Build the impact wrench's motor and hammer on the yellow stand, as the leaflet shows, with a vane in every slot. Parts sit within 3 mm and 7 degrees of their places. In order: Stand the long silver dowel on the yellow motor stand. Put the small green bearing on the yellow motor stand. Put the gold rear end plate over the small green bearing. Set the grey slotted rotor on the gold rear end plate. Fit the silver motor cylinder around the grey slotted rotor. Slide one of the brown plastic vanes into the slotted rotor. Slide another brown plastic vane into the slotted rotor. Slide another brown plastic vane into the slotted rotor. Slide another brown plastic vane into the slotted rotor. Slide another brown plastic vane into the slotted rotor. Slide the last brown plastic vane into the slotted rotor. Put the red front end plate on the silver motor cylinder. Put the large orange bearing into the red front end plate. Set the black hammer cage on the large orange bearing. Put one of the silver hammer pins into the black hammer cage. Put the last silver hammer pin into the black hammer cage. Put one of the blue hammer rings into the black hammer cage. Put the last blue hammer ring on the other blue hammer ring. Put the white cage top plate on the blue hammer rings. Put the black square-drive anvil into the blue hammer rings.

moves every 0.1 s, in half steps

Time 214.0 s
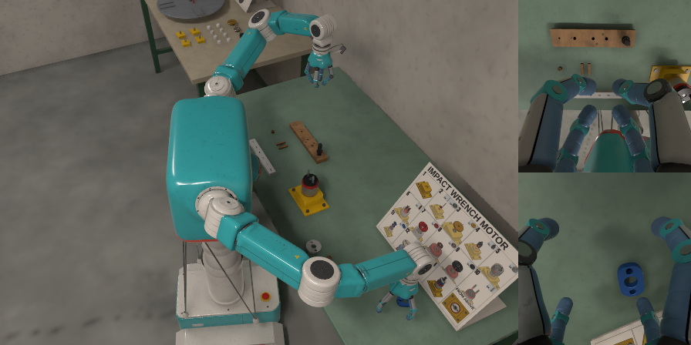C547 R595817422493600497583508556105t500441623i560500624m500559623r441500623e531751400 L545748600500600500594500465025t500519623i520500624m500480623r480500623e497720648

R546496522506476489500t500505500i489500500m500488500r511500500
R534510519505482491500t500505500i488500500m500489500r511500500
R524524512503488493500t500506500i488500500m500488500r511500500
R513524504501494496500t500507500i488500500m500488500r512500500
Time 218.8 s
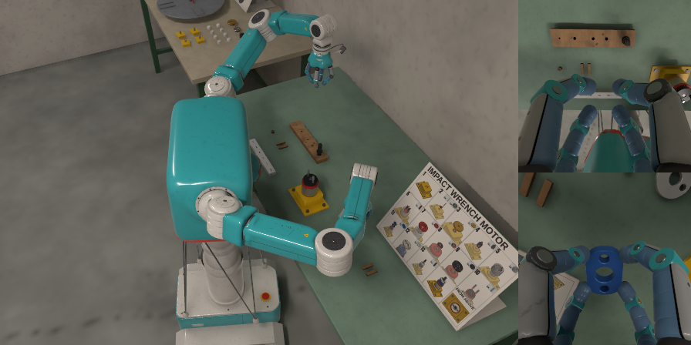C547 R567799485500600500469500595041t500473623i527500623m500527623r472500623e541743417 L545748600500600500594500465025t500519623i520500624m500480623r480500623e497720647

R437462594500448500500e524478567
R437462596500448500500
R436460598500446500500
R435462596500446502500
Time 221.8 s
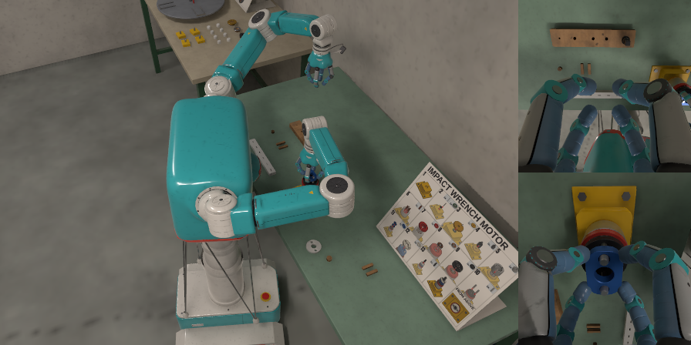C547 R537797531501600499407501536041t500473623i527500623m500527623r472500623e547742460 L545748600500600500594500465025t500519623i520500624m500480623r480500623e497720648

R500514500
R498506500
hold
hold
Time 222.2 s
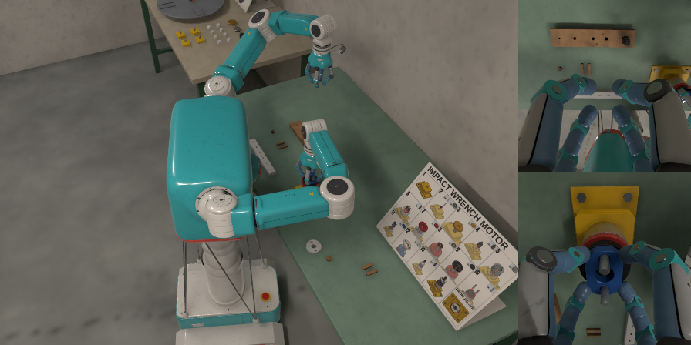C547 R537800531501600499407501536041t500473623i527500623m500527623r472500623e547743460 L545748600500600500594500465025t500519623i520500624m500480623r480500623e497720648

Rt500508497i489500496m499489496r512500496 L498498513500502498500t500504500i504500500m500496500r496500500
R498494500t500503499i496500499m500496499r504500499 L501500528500506498500t500513500i512500500m500488500r488500500
R498484500t500499500i501500500m500501500r499500500 L501504555500512500500t500513500i513500500m500488500r488500500
R498470498t500498500i502500500m500502500r498500500 L503506577500516500500
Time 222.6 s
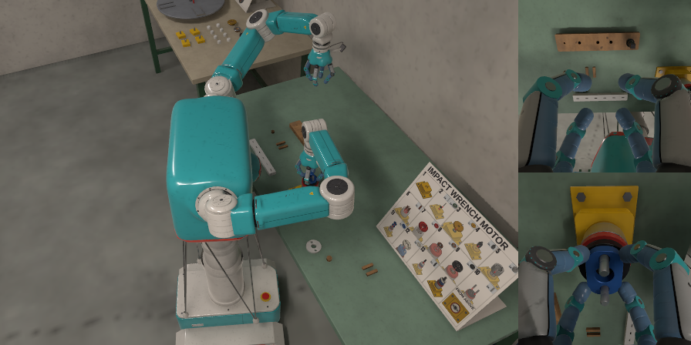C547 R537799531500600499407501536043t500472623i528500623m500529623r471500623e547743460 L545749606500600500592500461043t500529623i528500624m500472623r472500623e494721650

R499446496t500497500i503500500m500503500r497500500 L503510599500522500500m500495500r495500500
R501426492t500497500i503500500m500503500r497500500 L503512613500526500500
R505424473500506500500t500497500i504500500 L504512617502526500500
R510432450500510500500 L504512617502526498500
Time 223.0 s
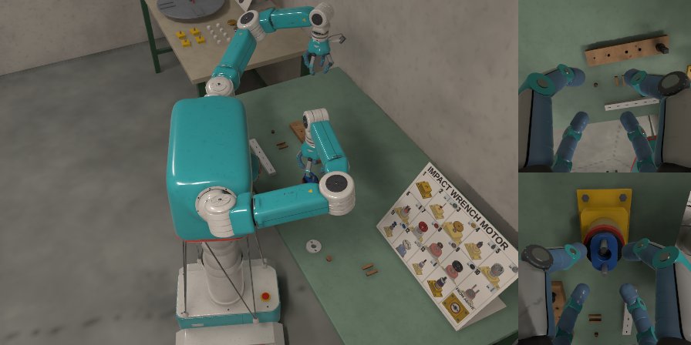C547 R537786528501600499407501537050t500469623i531500623m500532623r468500623e546736457 L546752629500600500584500446052t500533623i533500624m500468623r468500623e485725656

R516442426500514500500 L504512615502526498500
R517448412500516500500e491472412 L504512617502526500500
R521450399500518500500e483472401 L502512617502526500500
R522450395500520500500 L498512616502526500500
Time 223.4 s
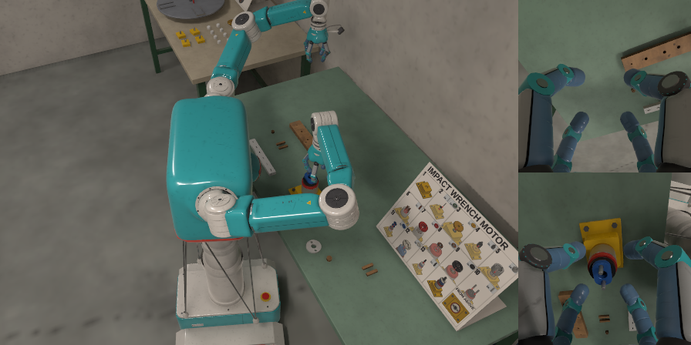C547 R542775510501600500412501548051t500468623i533500623m500532623r467500623e544730438 L547755654500600499572500431052t500533623i533500624m500467623r467500623e480728658

R522450395500520500500 L491512615502526500500
R522448395500520500500 L488512618502528500500
R522450395498518502500 L481512615502528500500e502500500
R522450395498518502500 L473512612502526500500
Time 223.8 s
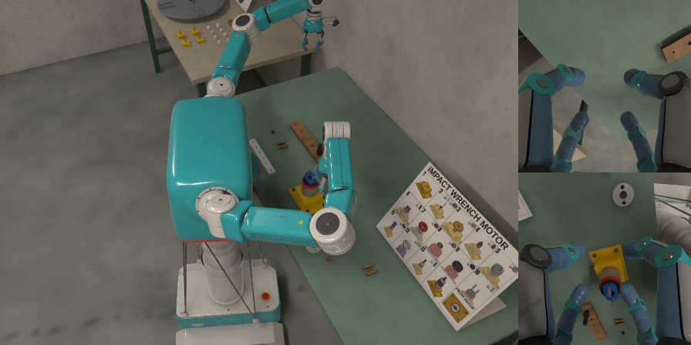C547 R548765487501600500420501560051t500468623i533500623m500532623r467500623e537727417 L545759679500600499557499418052t500533623i533500624m500467623r467500623e480729659

R522450395500520500500e444476420 L463510602502524500500
R523450397500520500500e437466430 L454510589502522500500
R522450401500518500500e441474439 L453506571502518500500
R519454409500516500500 L460504552502514500500
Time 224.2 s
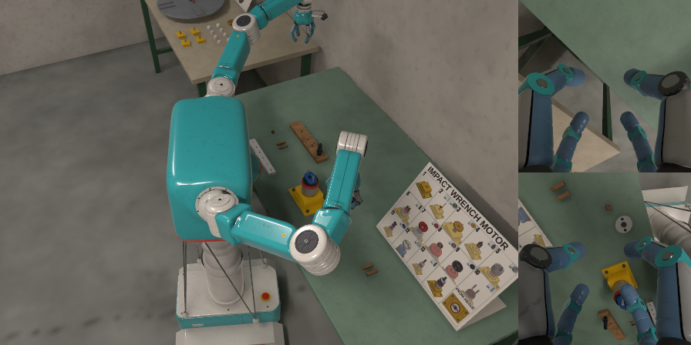C547 R553756468500600500429500570051t500468623i533500623m500532623r467500623e525722402 L537761697500600499545499411052t500533623i533500624m500467623r467500623e479730659

R515464424500514500500 L473502533502510500500
R512472441500512500500e465486476 L483500521
R507478460500508500500e473482486 L490498512500502500500
R504484477e485490493
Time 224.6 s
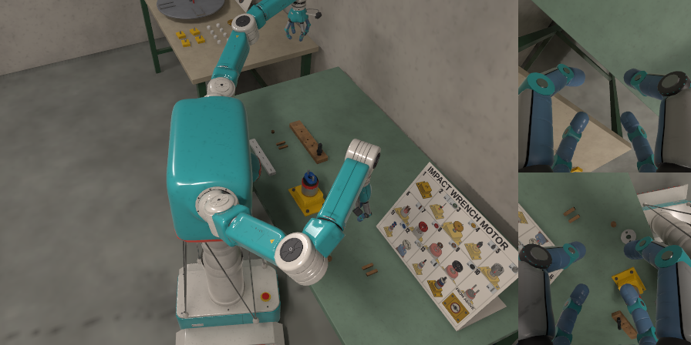C547 R556748452500600501436499577051t500468623i533500623m500532623r467500623e517719395 L532762704501600500539500408052t500533623i533500624m500467623r467500623e479730660

R502492489498502500500
R499496496
L500496498
hold
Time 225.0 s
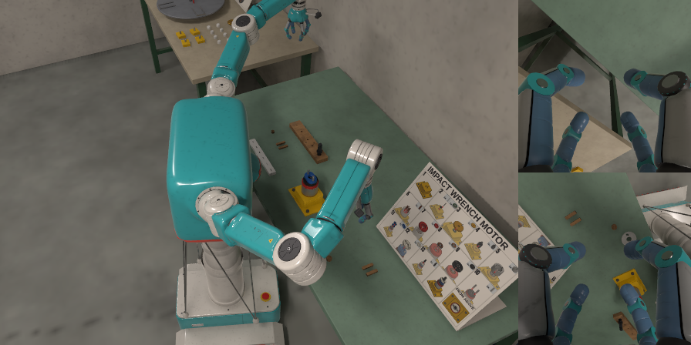C547 R557748451500600500437500578051t500468623i533500623m500532623r467500623e517719395 L532762704500600500539500408052t500533623i533500624m500467623r467500623e479730659

B500500499
B499500495
B497500486
B496500475
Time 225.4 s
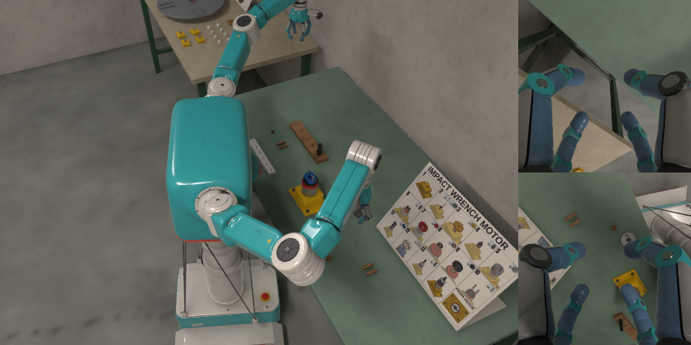C547 R556748449499600500438500578051t500468623i533500623m500532623r467500623e514719394 L535762703500600500538500407052t500533623i533500624m500467623r467500623e480730659

L498496498 B494499466
R498498498 B492498457
R500498498 L502498500 B491497448
B490496439
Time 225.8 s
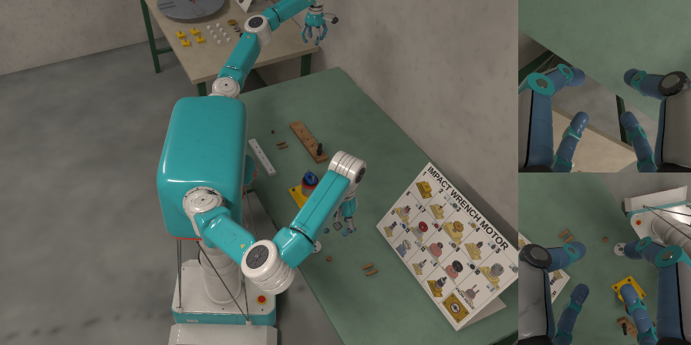C547 R543748439500600500447500585051t500468623i533500623m500532623r467500623e497719389 L552762693501600500527500404052t500533623i533500624m500467623r467500623e494730656

R498496498 L502496498 B489495432
B488494423
B487492415
R500498498 L500498498 B486491407
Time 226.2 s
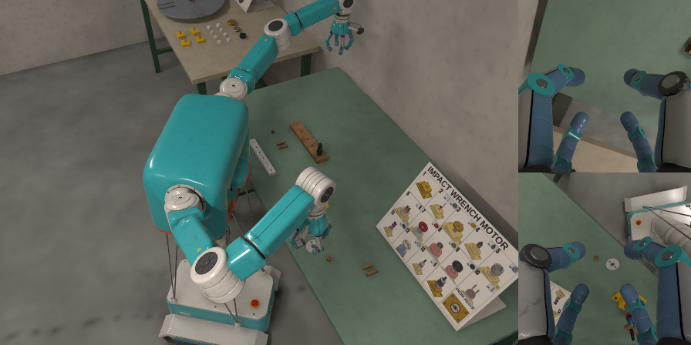C547 R523748426500600500463500593051t500468623i533500623m500532623r467500623e469719385 L577762674500600500510500400052t500533623i533500624m500467623r467500623e512730648

B486489400
L502498498 B486487395
B487485394
R498498500 B487484394
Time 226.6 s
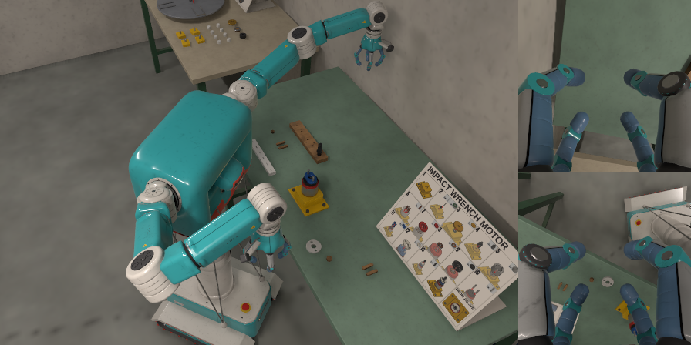C547 R495748414500600500485500599051t500468623i533500623m500532623r467500623e433719386 L603762644500600499487500401052t500533623i533500624m500467623r467500623e535730633

B487482399
R498496502 L498496502 B488479404
B489477409
B489475418
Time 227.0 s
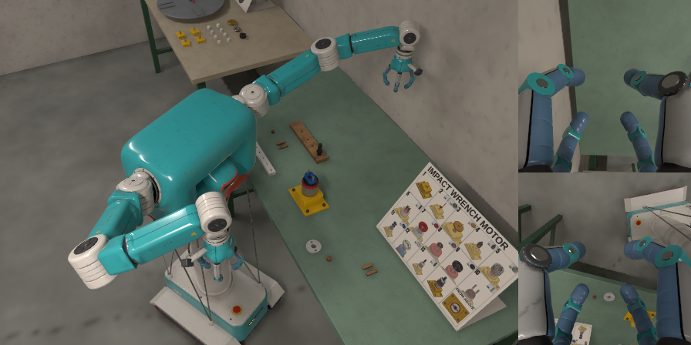C547 R467748408500600500507500600051t500468623i533500623m500532623r467500623e401719395 L623762609500600499466500406052t500533623i533500624m500467623r467500623e554730613

L498498500 B490473428
R500496502 L497498507500500500500 B491471436
B492469448
L500496502 B493468461
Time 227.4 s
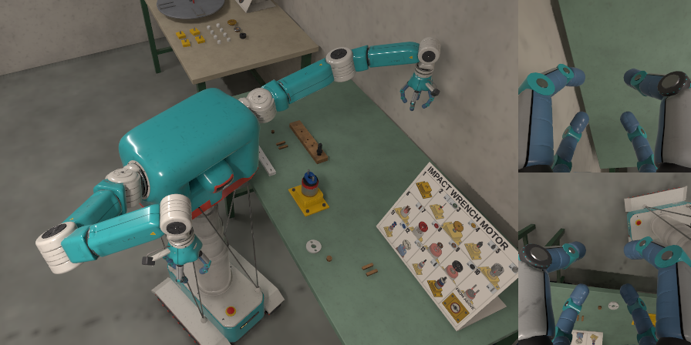C547 R449748407500600500521500598051t500468623i533500623m500532623r467500623e381719404 L632762583500600500453500412052t500533623i533500624m500467623r467500623e565730598

R500496502 B495466473
R502496502 L499496504 B499465485
B509464489
B524464490
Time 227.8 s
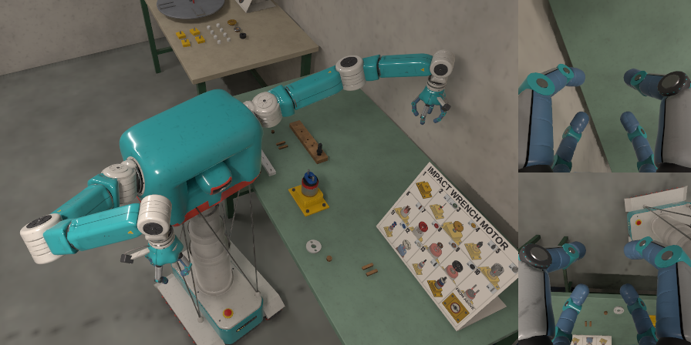C547 R439747405500600500531500595051t500468623i533500623m500532623r467500623e371719408 L638762563500600499444500417052t500533623i533500624m500467623r467500623e573730584

L504500497 B537464485
R504500497500500500500 B544465477
B545465475
B538464482
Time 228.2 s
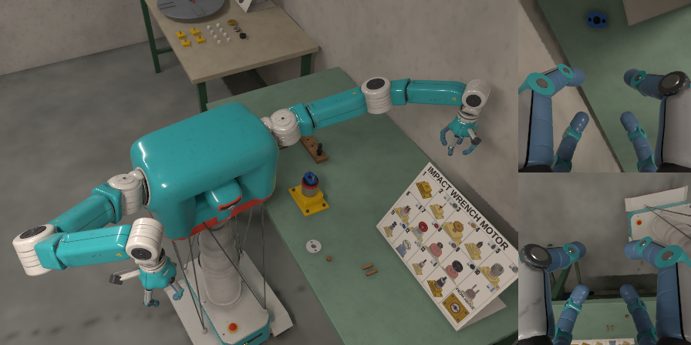C547 R437748389500600500542500591051t500468623i533500623m500532623r467500623e369719401 L653762522500600500434500425052t500533623i533500624m500467623r467500623e590730552

B526463496
hold
R496492511 L494494513
L498492523
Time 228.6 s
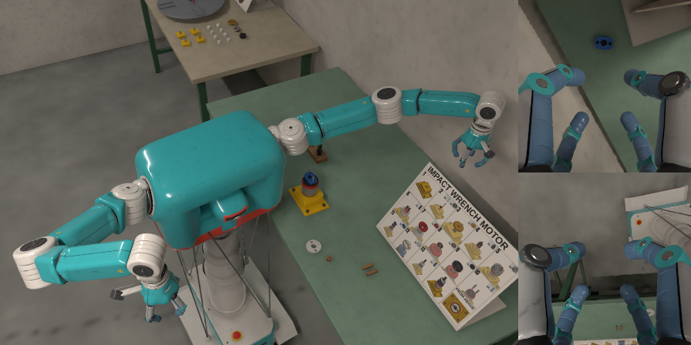C547 R440748382500600500542500591051t500468623i533500623m500532623r467500623e374719394 L657762514500600501434500425052t500533623i533500624m500467623r467500623e594730546

L499500494
hold
hold
hold
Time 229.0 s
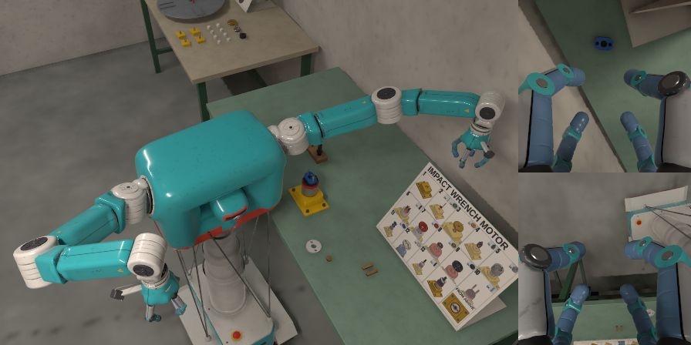C547 R440748383500600500542500591051t500468623i533500623m500532623r467500623e372719395 L657762515500600500434500425052t500533623i533500624m500467623r467500623e594730544

hold
hold
hold
L501498506500506500500 B500500500
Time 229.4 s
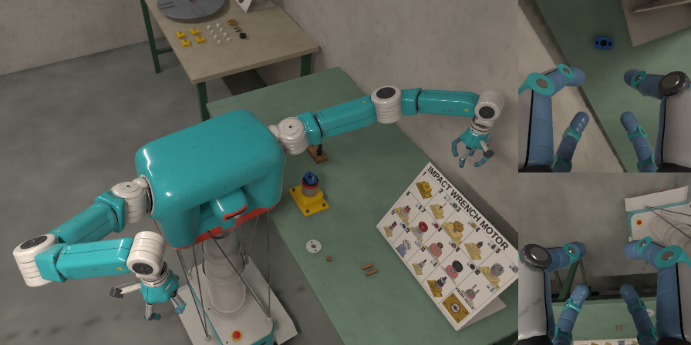C547 R440748383500600500542500591051t500468623i533500623m500532623r467500623e372719395 L657762515500600500434500425052t500533623i533500624m500467623r467500623e594730545

L504498510500512500500
L505510507500510500500
R494496503 L500524498500508500500
L497538505
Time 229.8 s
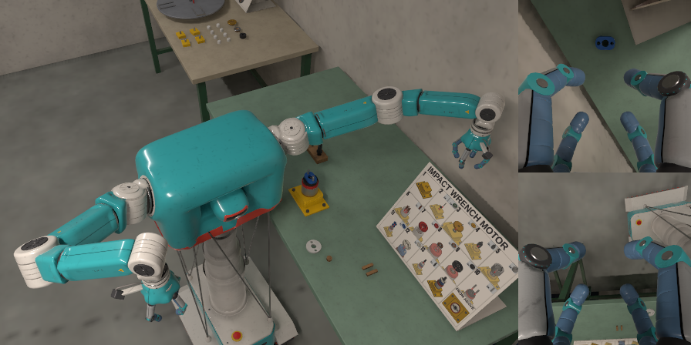C547 R440748382500600500542500591051t500468623i533500623m500532623r467500623e373719395 L658764515500600500429500429052t500533623i533500624m500467623r467500623e595731545

L500554502
R504500499 L502562500
L500560502
R500496502 L499556506
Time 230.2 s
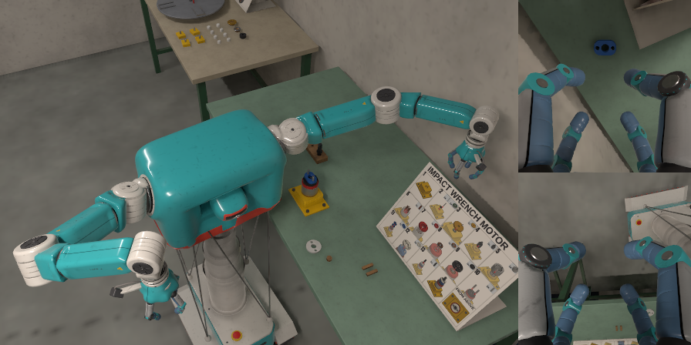C547 R440748383500600500542500591051t500468623i533500623m500532623r467500623e372719395 L658778515500600500428500430052t500533623i533500624m500467623r467500623e594735549

L499558506
L498560502
L498560500
L498556502
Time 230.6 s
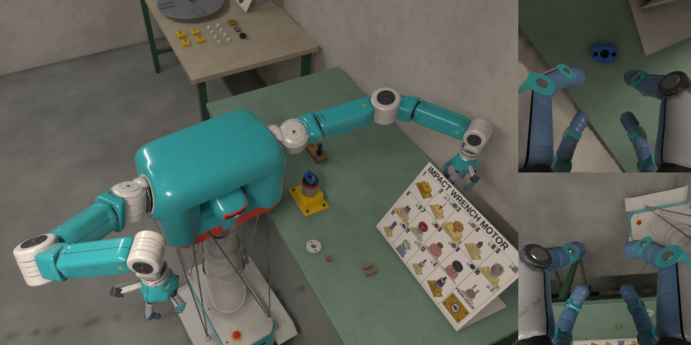C547 R440748383500600500543500591051t500468623i533500623m500532623r467500623e372719395 L658792516500600500428500430052t500533623i533500624m500467623r467500623e595738552

L500558502500500498500
L500560500
L500560500
L500558502
